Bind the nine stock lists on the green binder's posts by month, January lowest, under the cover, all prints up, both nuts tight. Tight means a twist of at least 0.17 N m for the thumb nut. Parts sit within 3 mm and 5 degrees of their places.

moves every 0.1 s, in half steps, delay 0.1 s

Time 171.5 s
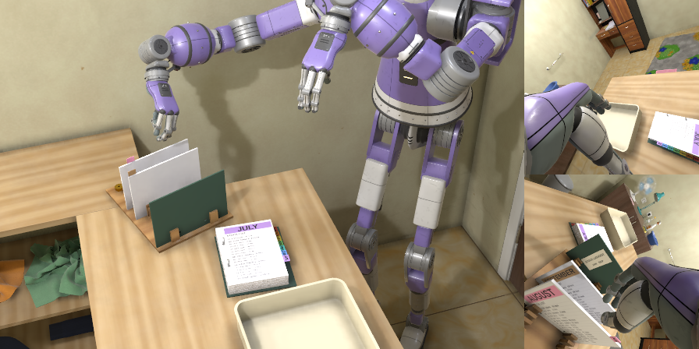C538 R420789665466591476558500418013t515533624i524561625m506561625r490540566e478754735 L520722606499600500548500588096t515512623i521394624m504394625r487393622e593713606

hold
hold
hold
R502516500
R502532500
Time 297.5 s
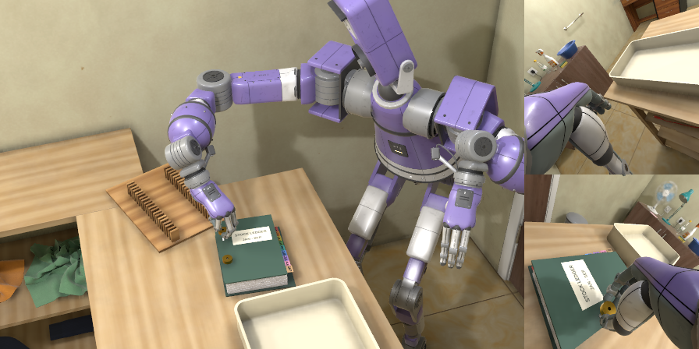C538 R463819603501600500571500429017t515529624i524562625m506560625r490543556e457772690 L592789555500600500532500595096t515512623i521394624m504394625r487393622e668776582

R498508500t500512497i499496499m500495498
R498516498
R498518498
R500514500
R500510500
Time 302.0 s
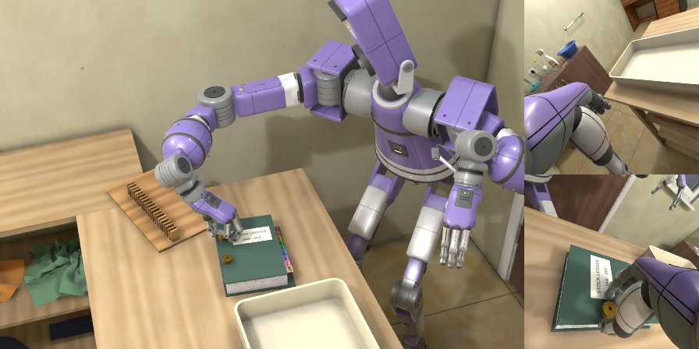C538 R463824603501600500598499478028t515525624i524569625m506568625r490540566e459776673 L592789555500600500532500595096t515512623i521394624m504394625r487393622e667776582

Rt500504500i500496500m500495500
Rt500504500i500496500m500495500
Rt500499500i500496500m500498500
Ri500495500m500500499
Ri500495500
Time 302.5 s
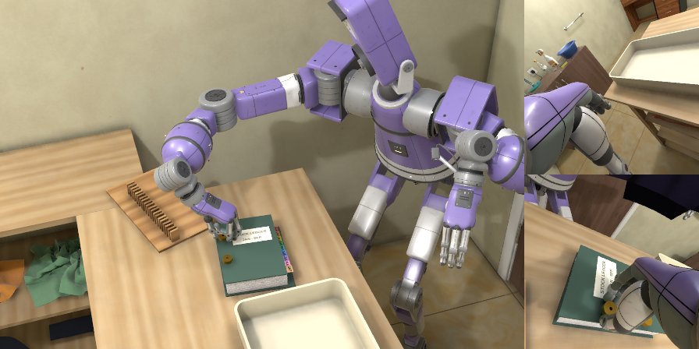C538 R463824603500600500599500485020t515528625i524562625m506563626r490540566e460776672 L592789555500600500532500595096t515512623i521394624m504394625r487393622e668776582

Ri500495500
Rt500504499i499499499m500498499
R500500500500518500500t500509498i499497499m500496499r500500498
R498500500500544500500t501510498r500500497e489494545
R498500500498572500500i499496499m500496499
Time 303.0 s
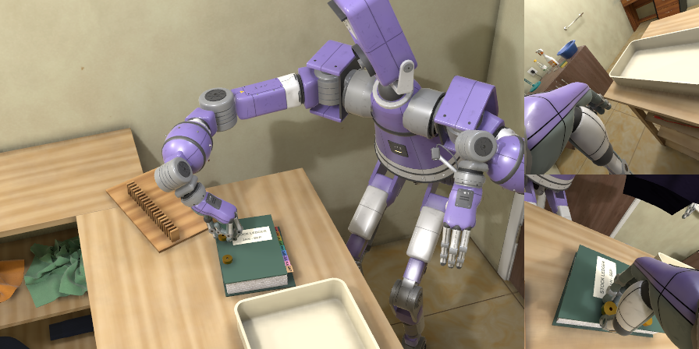C538 R463824603500600501597500476018t515529624i524560625m506563625r490540565e458775676 L592789555500600500532500595096t515512623i521394624m504394625r487393622e668776582

R500500500498594500500t501510498i499495498m500494498r500500497
R500500500500604500500t501511497i498493498r500500497
R498500500500604500500t501513496i498493497m499492497e498482585
R498500502498602500500t502516495i498491497m499491496r500500497
R498500502498594500500t502516495
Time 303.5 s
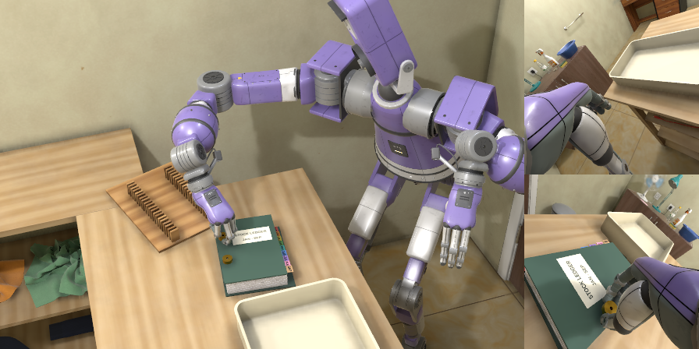C538 R463824603500600501545501411016t515531624i524560625m506563625r490540560e457772697 L592789555500600500532500595096t515512623i521394624m504394625r487393622e667776582

R498500502498588500500r500501497
R500500502500588500500m500490496
R500500502500588500500
R500500502500594500500r500501499
R500500502502602502500
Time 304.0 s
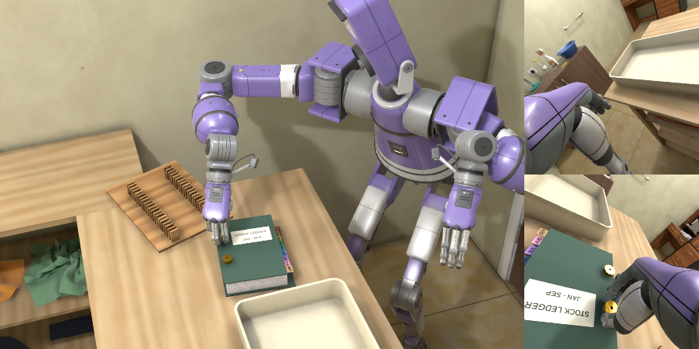C538 R463824603501600500466500406016t515532624i524561625m506564625r490541557e457772700 L592789555500600500532500595096t515512623i521394624m504394625r487393622e667776582

R498502502502610502500
R498500502502614502500i498490496r499501499e501502407
R500500502502606500500
R499500504502588500500
R501500504502564502500
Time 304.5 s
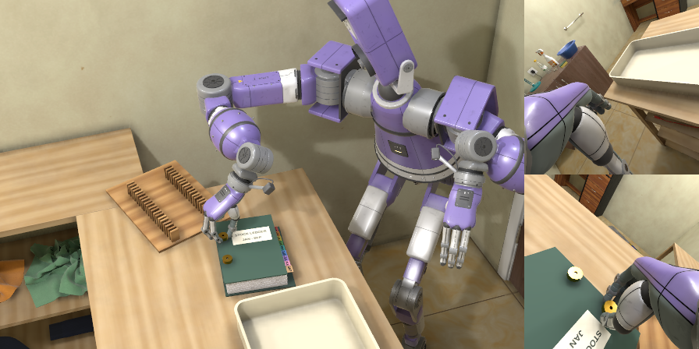C538 R463824603501600499404501473016t516531624i524561625m506563625r489543556e458773679 L592789555500600500532500595096t515512623i521394624m504394625r487393622e668776582

R501500504502532502500
Rt499515495
R501500504502502500500
hold
hold
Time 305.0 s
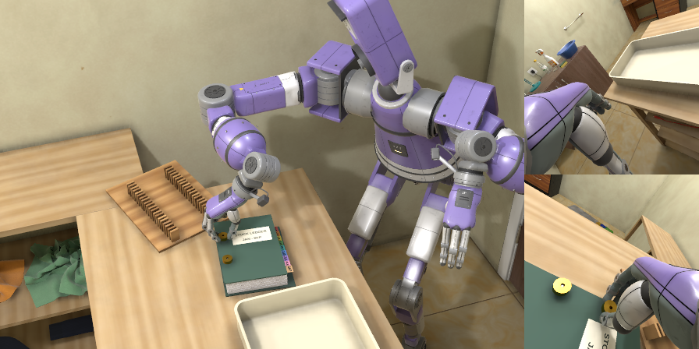C538 R463824603500600499400500494016t516531624i524561625m506563625r489543556e459774675 L592789555500600500532500595096t515512623i521394624m504394625r487393622e668776582

R501498504502496498500t499509497i499494498m500494498
R501498504502492498500t500502500i500499500m500499500e499490504
R499498504502488500500t500499500i500501500m500501500
R500496502502486500500t500498500i500501500m500501500
R500498502502474500500t499498500i499501500m500502500
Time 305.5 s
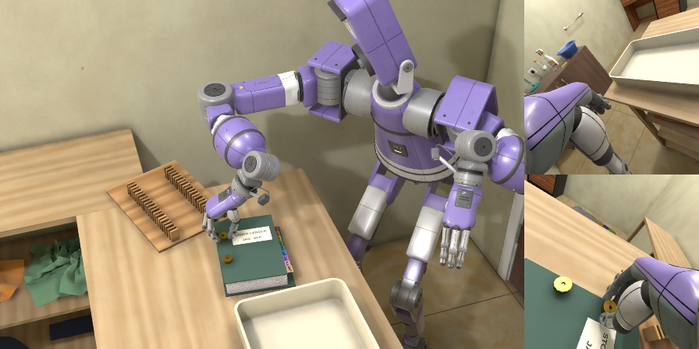C538 R463824603500600499401500488019t517530624i524563626m506565625r489543556e458773676 L592789555500600500532500595096t515512623i521394624m504394625r487393622e668776582

R500498502500456500500t499498500i499502500m500503500
R500500502500426500500t499495500i499507500m500505500r500499503
R500500500500400500500t499495500i500508499r501498506e493496590
R500500502500390500500i500505499r501497507
R500498502498388500500i500501500r501499506
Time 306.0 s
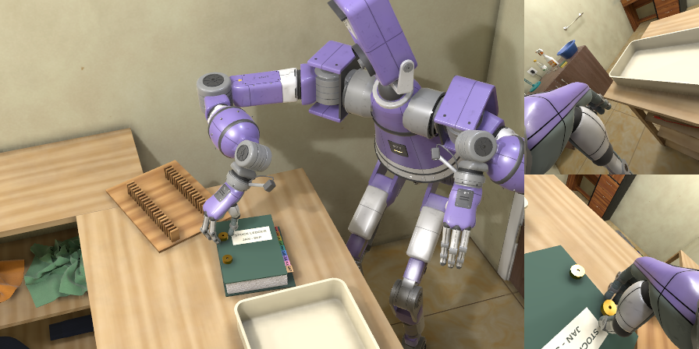C538 R463824603500600501426501433031t516524624i524570625m506570625r490541560e457772694 L592789555500600500532500595096t515512623i521394624m504394625r487393622e668775582

R500498500498398500500r500500504
R498498500498406500500r500500503
R498498500498412500500e500492508
R498500500498412500500
R496498499500412500500
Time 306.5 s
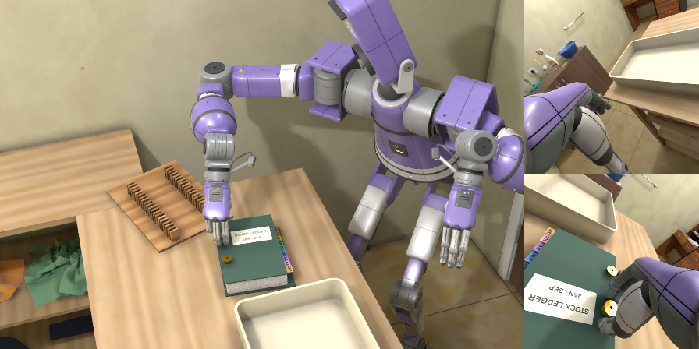C538 R463824604500600500506500400032t516523624i523570625m506570625r490540566e457771701 L592790555500600500532500595096t515512623i521394624m504394625r487393622e667776582

R498500498500404500500e497524451
R500500498500390500500
R502502500500384500500
R500500498500384500500
R502500498500398500500
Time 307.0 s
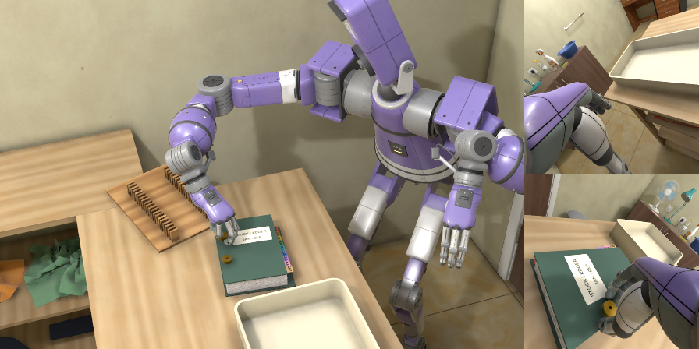C538 R463824603500600500584500446032t516523624i523570625m506570625r490540566e458777681 L592789555500600500532500595096t515512623i521394624m504394625r487393622e667776582

R502502500502414500500t499501500i500499500m500499500e519490412
R500502502502438502500t499504500i500495500m500495500
R498500500502460502500i500495500
R500502500502480502500t500504500i500495500m500495500
Rt500504500i500494500m500495500
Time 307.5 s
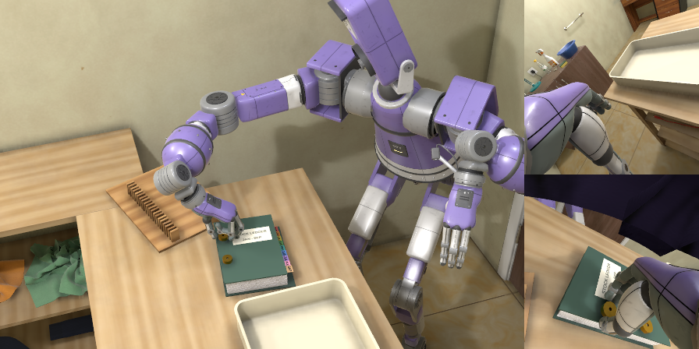C538 R463824603501600500600499502024t515527624i523566626m506566625r490540566e461776667 L592789555500600500532500595096t515512623i521394624m504394625r487393622e668776582

Rt500504500i500495500m500495500
Rt500499500i500494500m500495500
Ri500494500m500500499
Rt501506499i500497499m500497499
Rt501515496i499496497m500494497r500501498
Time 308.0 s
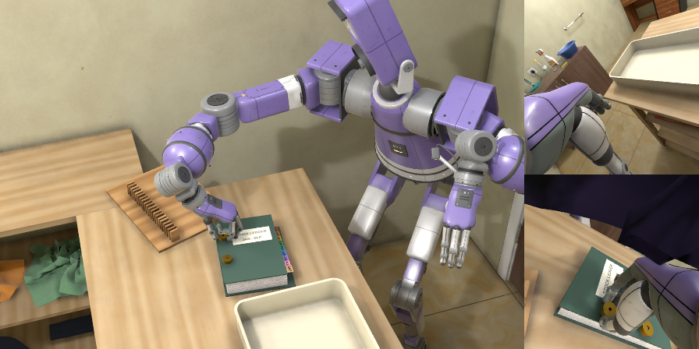C538 R463824603500600500600500504020t515527624i524560626m506563626r490540566e461776666 L592789555500600500532500595096t515512623i521394624m504394625r487393622e668776582

Rt502518495i499494497m499492497r500500497
R498500500500520500500t501514496i499494498m499493497
R500500500500546500500r500500497
R500500502500574500500i498493498m500492497r500500497e481500578
R500500502498596500500t501514496
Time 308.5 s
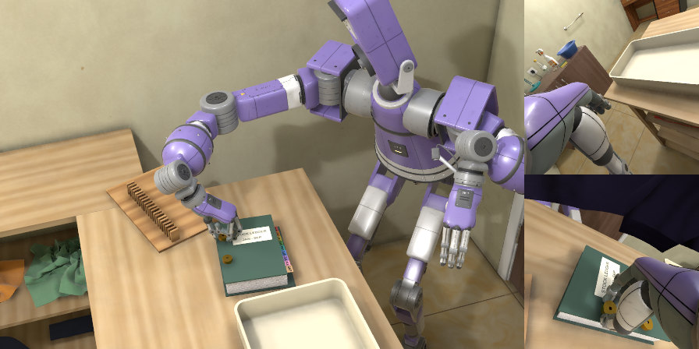C538 R463824603499600501598501482016t515530624i524560625m506562625r490540562e459776675 L592789555500600500532500595096t515512623i521394624m504394625r487393622e668776582

R500500502498608500500t502515496i498492498m500491497r500500497e485488611
R498500502498612498500t502517495i498491497m500490496
R498500502498608498500t502518495r500501497
R500500502498596500500m500489495
R500500502500590500500
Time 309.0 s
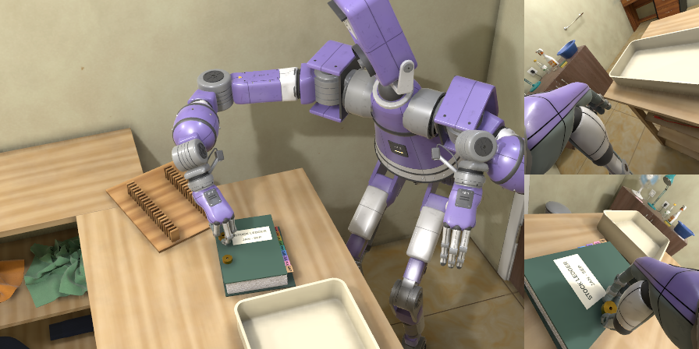C538 R463824603500600500542500409016t514531624i524560626m506563626r490541558e457773698 L592789555500600500532500595096t515512623i521394624m504394625r487393622e668776582

R500502502500588500500r500501499
R500502502500588500500
R500502502500590500500
R500502502500598500500m499488495r499501499
R500502502502604500500
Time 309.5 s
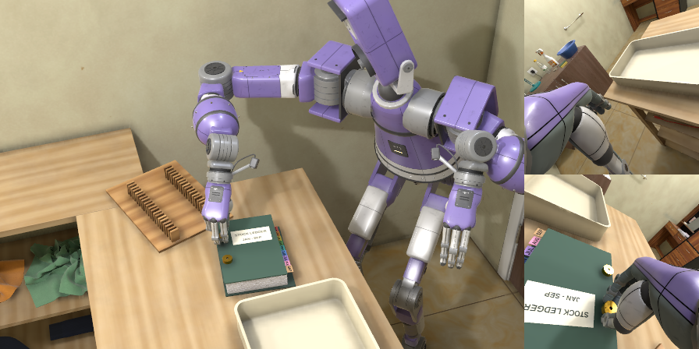C538 R463824603501600500463500407016t514531624i524561626m507564626r490542556e457773699 L592789555500600500532500595096t515512623i521394624m504394625r487393622e667776582

R500502502502608500500e498504422
R500502502502602502500t503516495i498489496
R500500502502586502500
R502500502502562502500e505498442
R501500504502532502500
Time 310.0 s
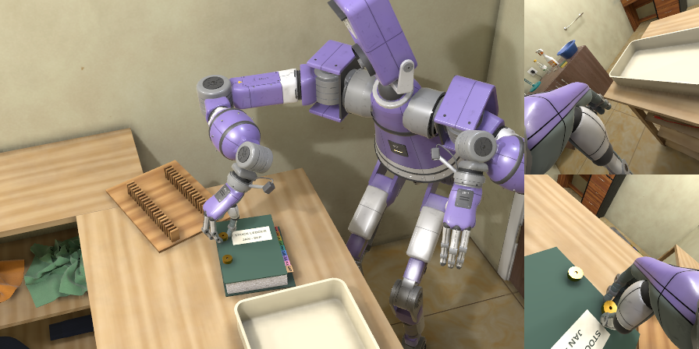C538 R463824603501600499406500467016t515531624i524561626m506563626r489543556e458774681 L592789555500600500532500595096t515512623i521394624m504394625r487393622e668776582

R502500502502510500500
hold
hold
R502500502502494500500t500509497i499494498m500494497
R502498502502490500500t500501500i500499500m500499500
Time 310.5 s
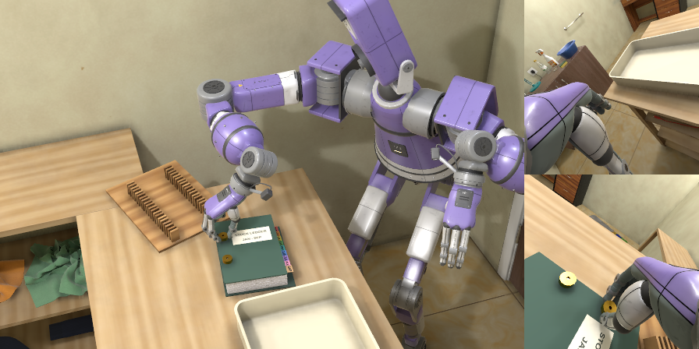C538 R463824603500600499403500475016t516531624i524561626m506563626r489543556e458773680 L592789555500600500532500595096t515512623i521394624m504394625r487393622e667776582

R502498502502490500500t500499500i500501500m500501500
R500498502502488500500t500498500i500501500m500501500
R500498502500476500500t500498500i499501500m500502500
R500498502500462500500t500497500i499502500m500502500
R500500502500436500500t499494500i499508499m500506499r500499503
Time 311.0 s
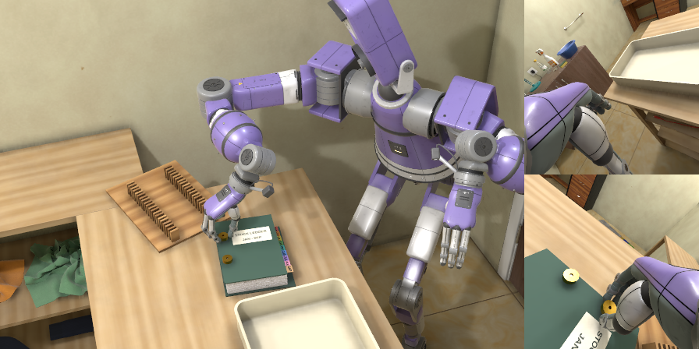C538 R463824603500600500408500460022t516528624i524564626m507566626r489543556e457773685 L592789555500600500532500595096t515512623i521394624m504394625r487393622e668776582

R500500500500412500500t499495500i500508499r501498506
R500500502500400500500i500505499m500503500r501498508
R500500502500398500500i501501500e503488560
R498500500498404500500r500499504
R498498498498408500500i500499500
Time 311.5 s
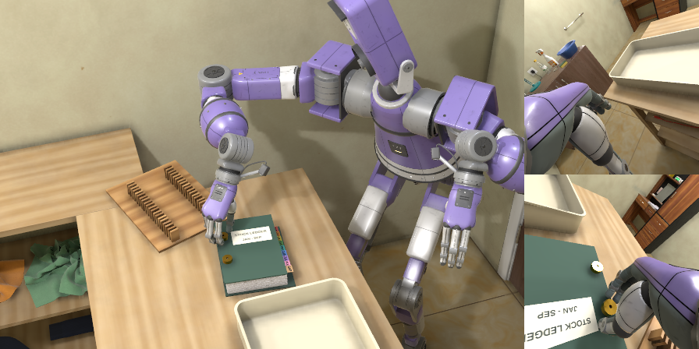C538 R463824604500600501466501406033t515523624i524571625m507570626r490541564e457772701 L592789555500600500532500595096t515512623i521394624m504394625r487393622e667776581

R498498500498410500500r500500502
R498500500498412500500
R498500500500408500500
R500500498500402500500
R500500498500400500500
